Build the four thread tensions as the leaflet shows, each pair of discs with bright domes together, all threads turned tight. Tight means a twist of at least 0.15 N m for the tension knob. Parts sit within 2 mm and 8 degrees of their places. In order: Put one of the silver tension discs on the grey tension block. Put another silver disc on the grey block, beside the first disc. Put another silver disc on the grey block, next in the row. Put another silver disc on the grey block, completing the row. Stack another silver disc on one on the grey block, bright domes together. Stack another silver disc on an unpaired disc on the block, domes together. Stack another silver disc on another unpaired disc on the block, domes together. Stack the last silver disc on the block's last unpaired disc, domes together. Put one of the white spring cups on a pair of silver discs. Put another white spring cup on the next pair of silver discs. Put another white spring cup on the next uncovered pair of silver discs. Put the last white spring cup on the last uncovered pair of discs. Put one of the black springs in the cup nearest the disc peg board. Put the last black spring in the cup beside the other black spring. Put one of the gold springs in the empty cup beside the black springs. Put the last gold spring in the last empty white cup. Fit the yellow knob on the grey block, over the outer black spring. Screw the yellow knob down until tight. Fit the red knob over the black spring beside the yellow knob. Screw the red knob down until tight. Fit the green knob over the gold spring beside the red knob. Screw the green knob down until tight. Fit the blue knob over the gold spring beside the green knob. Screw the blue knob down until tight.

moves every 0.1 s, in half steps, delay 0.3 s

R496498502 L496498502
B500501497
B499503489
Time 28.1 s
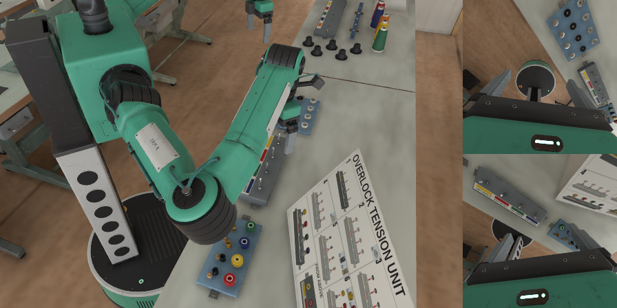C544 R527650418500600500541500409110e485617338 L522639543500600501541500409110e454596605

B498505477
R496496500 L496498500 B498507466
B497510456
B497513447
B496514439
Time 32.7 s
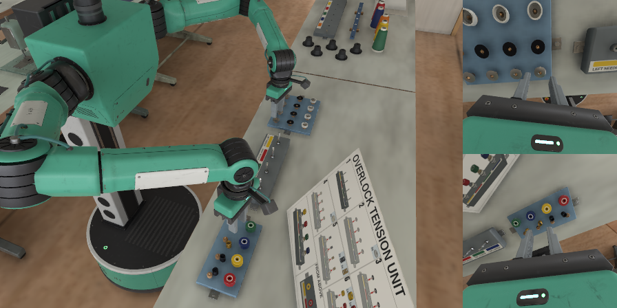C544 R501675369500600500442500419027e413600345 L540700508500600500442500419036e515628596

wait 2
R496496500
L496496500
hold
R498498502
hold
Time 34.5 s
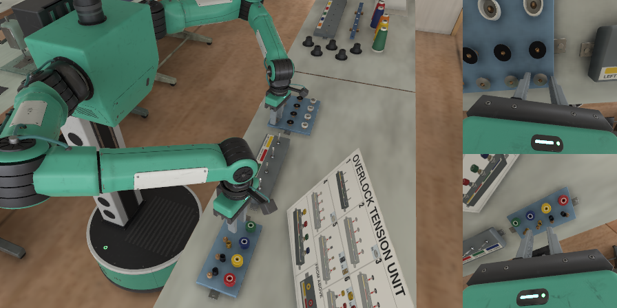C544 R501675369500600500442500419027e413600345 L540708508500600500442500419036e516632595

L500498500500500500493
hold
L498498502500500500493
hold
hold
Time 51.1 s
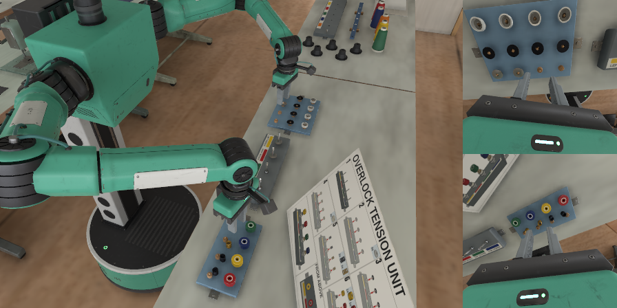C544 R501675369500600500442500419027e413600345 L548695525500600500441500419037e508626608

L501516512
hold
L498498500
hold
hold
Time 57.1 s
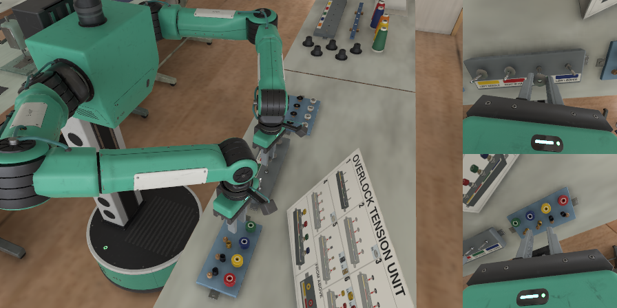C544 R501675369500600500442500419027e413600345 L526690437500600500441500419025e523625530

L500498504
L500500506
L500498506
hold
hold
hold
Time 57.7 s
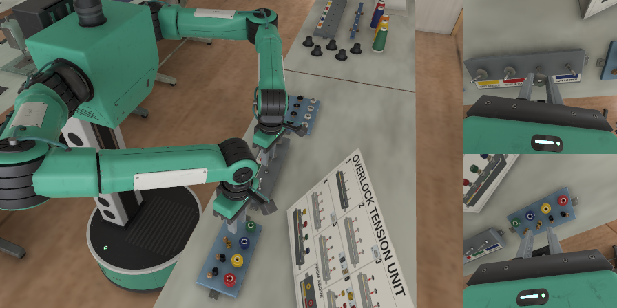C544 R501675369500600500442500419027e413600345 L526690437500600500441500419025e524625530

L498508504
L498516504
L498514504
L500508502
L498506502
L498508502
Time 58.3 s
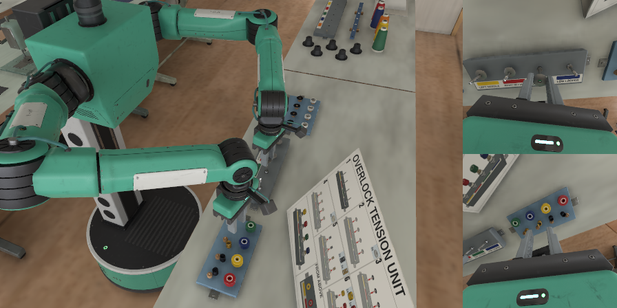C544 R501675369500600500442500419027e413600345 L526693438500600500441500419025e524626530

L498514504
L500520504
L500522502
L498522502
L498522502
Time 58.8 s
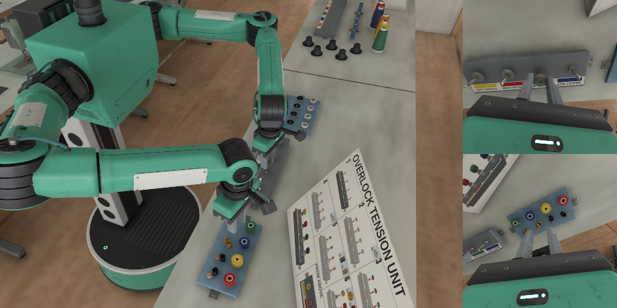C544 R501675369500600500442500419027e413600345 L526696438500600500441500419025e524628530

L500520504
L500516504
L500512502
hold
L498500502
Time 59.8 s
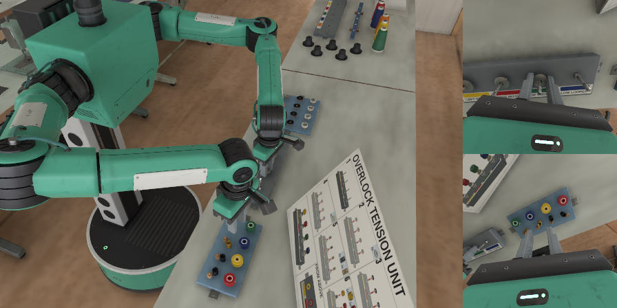C544 R501675369500600500442500419027e413600345 L526703438500600500441500419025e523632529

L498498502
L498494502
L498474502
L500450502500498500500
L500434504
L501430510500498500500
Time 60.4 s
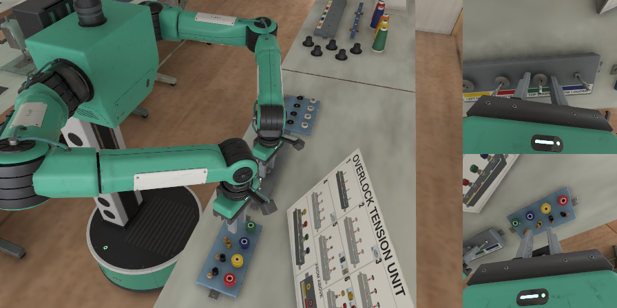C544 R501675369500600500442500419027e413600345 L526701438500600500441500419037e523631529

L507446537
L515466567500498500500e510476559
L524484590
L527492602500498500500
L526500606500498500500
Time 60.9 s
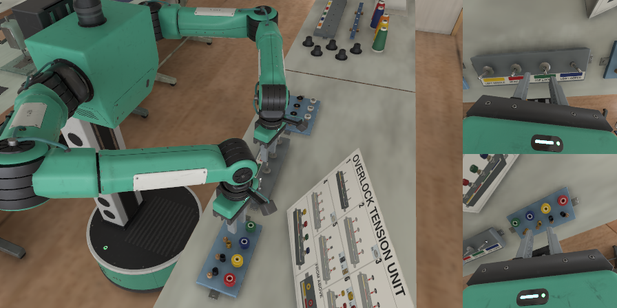C544 R501675369500600500442500419027e413600345 L528687445500600500443500418037e525623538

L527498604500498500500
L527500604
L526500606500498500500
L526506606e484502589
L527510604502498502500e480504585
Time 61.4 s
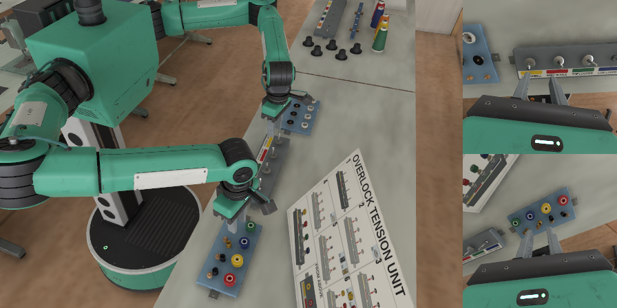C544 R501675369500600500442500419027e413600345 L535686472501600500444500417037e525622565

L527512602e476508583
L527514604500498500500e470508584
L527514604e468508578
L527514604502498500500e467508572
L527512602500496500500
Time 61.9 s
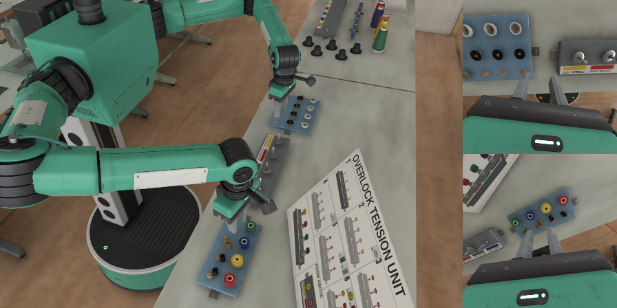C544 R501675369500600500442500419027e413600345 L543690500500600499446499416037e518623590

L525516602
L527512602
L525514602502498498500
L523516594
L520516580500498500500
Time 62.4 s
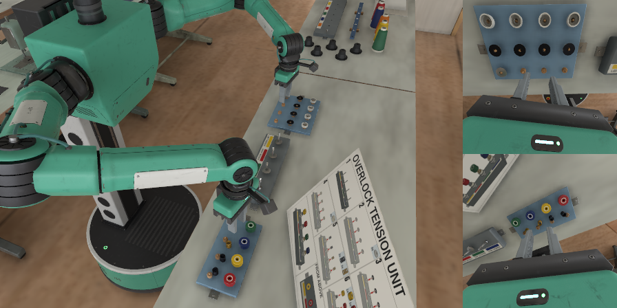C544 R501675369500600500442500419027e413600345 L550694528500600499447499415037e507626610

L514520555500498500500
L506524530
L501516512
hold
hold
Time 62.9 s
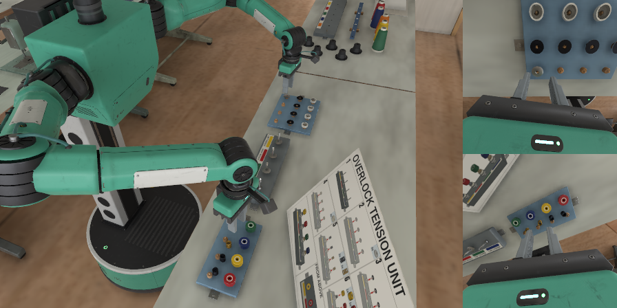C544 R501675369500600500442500419027e413600345 L555700546500600499449500414037e499628619

hold
hold
hold
L498498496
hold
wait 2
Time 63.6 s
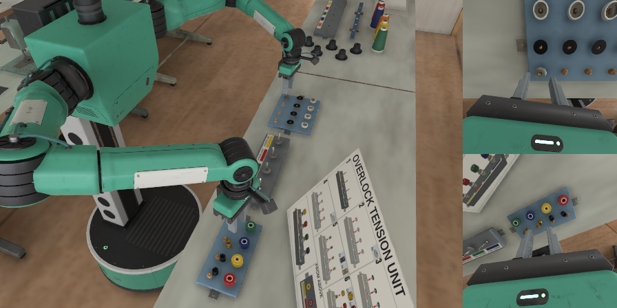C544 R501675369500600500442500419027e413600345 L555700547500600500449500414037e499628619

L496514502
L496532502e509504491
L496536502
L498528500
L498516500
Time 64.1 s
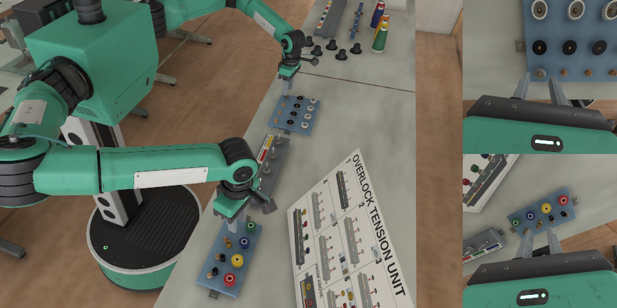C544 R501675369500600500442500419027e413600345 L555704547500600500449500414037e500629619

hold
hold
L496498500500500500493
hold
L498498500500500500493
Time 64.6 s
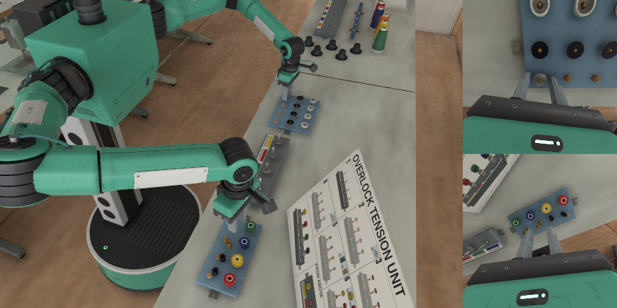C544 R501675369500600500442500419027e413600345 L555708547500600500449500414037e500630619

hold
L498498500500500500493
hold
L498498500500500500493
L498498500500500500504
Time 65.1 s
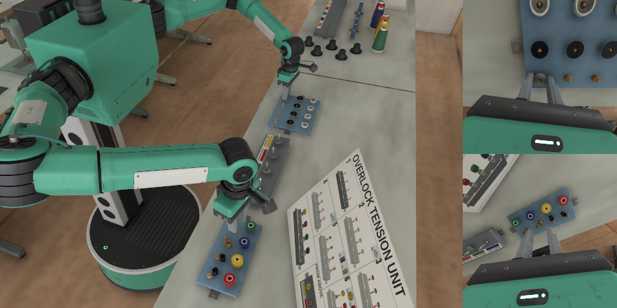C544 R501675369500600500442500419027e413600345 L555708546500600500449500414025e500630618

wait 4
L498472500
L498442496
L493418481
L487410463
L478426436e526474468
L474450414
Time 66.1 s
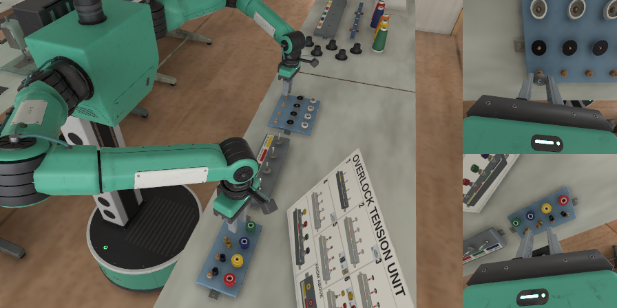C544 R501675369500600500442500419027e413600345 L554698545500600499449500414025e500627619

L471474400
L468490393
L468498393
L467498395
L467498395e542492417
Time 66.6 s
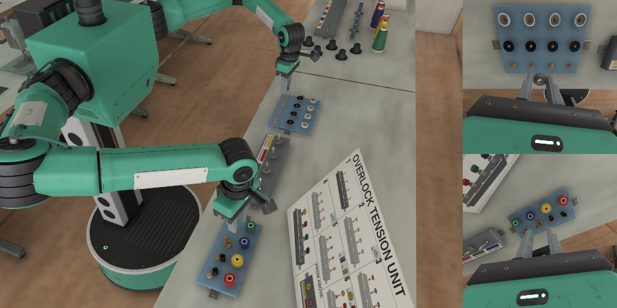C544 R501675369500600500442500419027e413600345 L548686522500600500449500414025e509623606

L467498395
L467498395
L467500395
L469498396
L467498395
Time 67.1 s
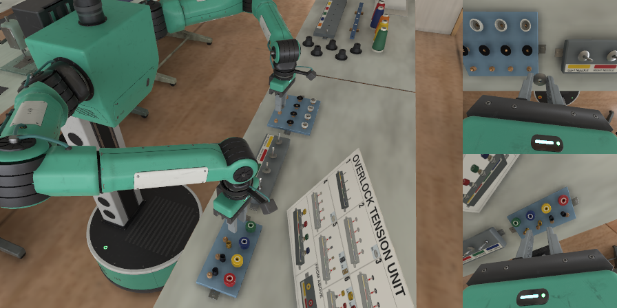C544 R501675369500600500442500419027e413600345 L540686493500600500449500414025e520622584

L467498395e515498397
L467498395e510496392
L469498396
L469500398
L467498397
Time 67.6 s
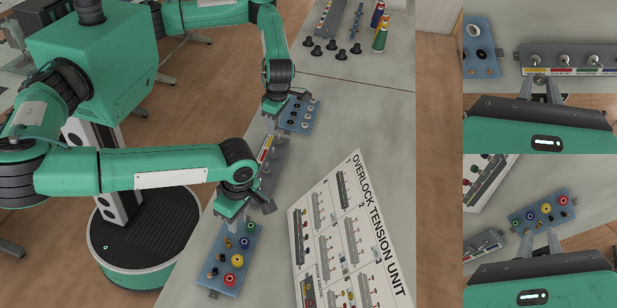C544 R501675369500600500442500419027e413600345 L532686464500600500449500414025e526621556

L467498397
L469498398
L471498402
L474502416
L478506436
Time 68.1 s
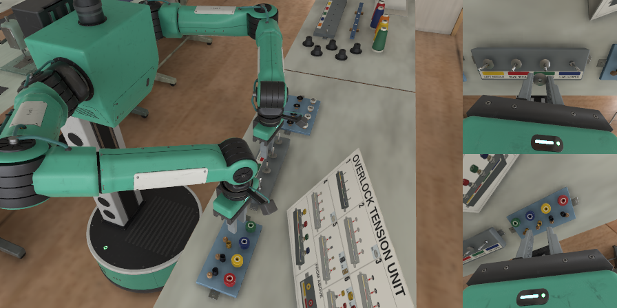C544 R501675369500600500442500419027e413600345 L524686436500600500449500414025e523623528

L488514465
L495520488
L498514500
hold
hold
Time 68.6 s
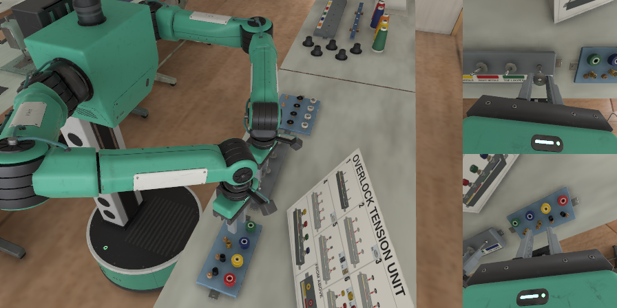C544 R501675369500600500442500419027e413600345 L520690420500600500449500414025e518626513

hold
hold
L500498504
L500498506
hold
hold
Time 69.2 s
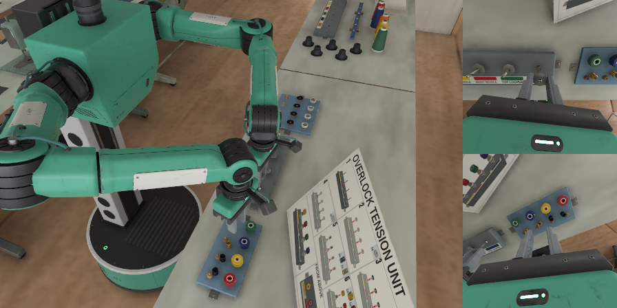C544 R501675369500600500442500419027e413600345 L520690420500600500449500414025e518626513

hold
L500506504
L500512506
L500512506
L500510504
L500508502
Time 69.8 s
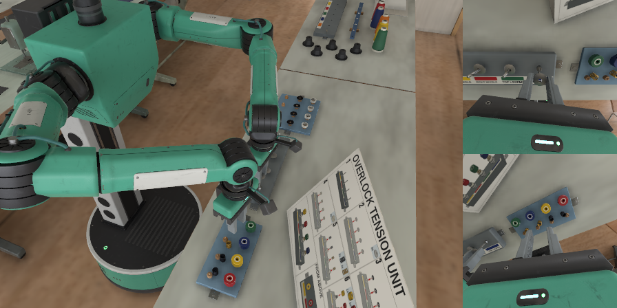C544 R501675369500600500442500419027e413600345 L520691421500600500449500414025e518627514

L498508502
L498514504
L500524504
L500524502
L500522502
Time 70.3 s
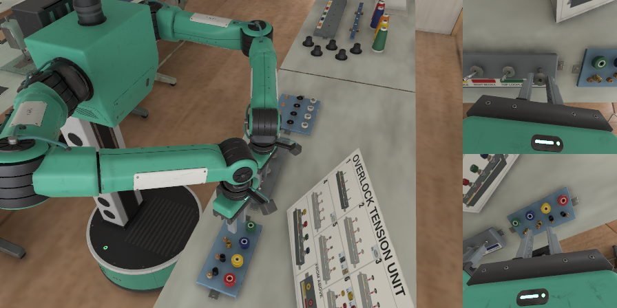C544 R501675369500600500442500419027e413600345 L520694421500600500449500414025e518628514

L500520502
L500520502
L500516502
L500512504
hold
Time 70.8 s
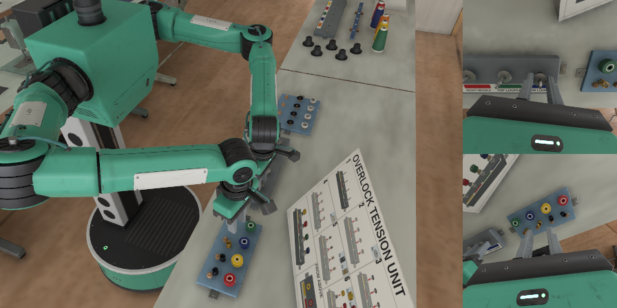C544 R501675369500600500442500419027e413600345 L520701421500600500449500414025e518632513

hold
hold
L500498502500500500511
hold
hold
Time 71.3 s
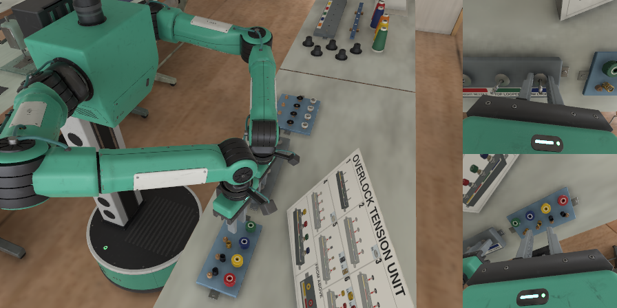C544 R501675369500600500442500419027e413600345 L520703421500600500449500414025e518633513

hold
L496486502
L498462502
L500440504
L500428504500502500500
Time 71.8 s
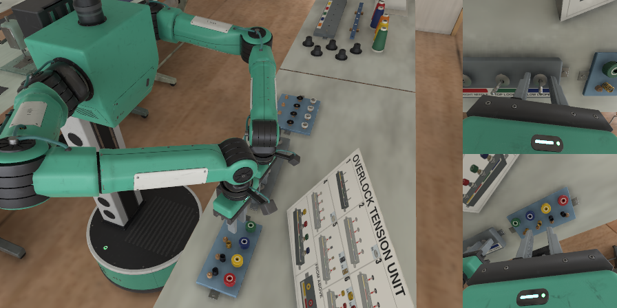C544 R501675369500600500442500419027e413600345 L520702421500600500449500414036e518632513

L506438523
L518456551500502500500e517472547
L532476579500502500500e523480570
L537490595500502500500
L539496601500502500500
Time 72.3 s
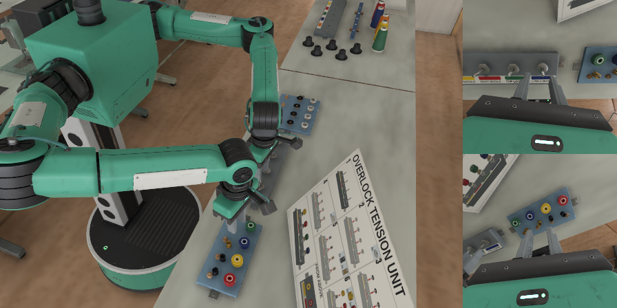C544 R501675369500600500442500419027e413600345 L522688426500600500447500415036e520624519

L541498601500504500500
L541498599
L539498601
L539498601502502500500
L541498601
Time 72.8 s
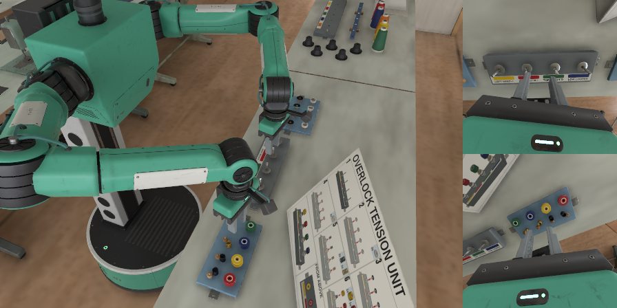C544 R501675369500600500442500419027e413600345 L532686452500600499445500416036e526622544

L541502601500502500500
L539510601500502500500e490504582
L537520599e486508577
L537530595500502500500e485514569
L536536589500504500500e483520563
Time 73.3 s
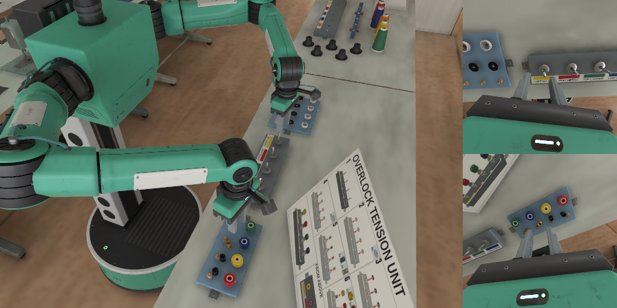C544 R501675369500600500442500419027e413599345 L543687479500600500444500417036e524623570

L532534581e484512551
L522536562e487516539
L513530537500502500500
L505524518
hold
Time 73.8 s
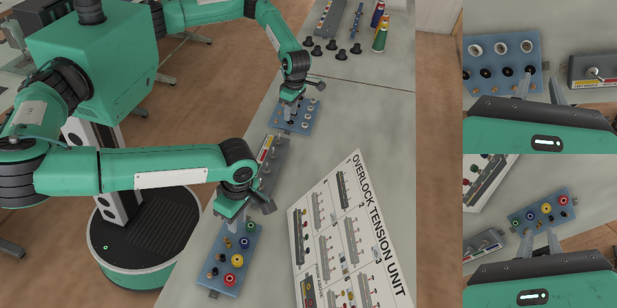C544 R501675369500600500442500419027e413600345 L552697501500600499442500418036e519626587

hold
hold
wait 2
L498498500
hold
hold
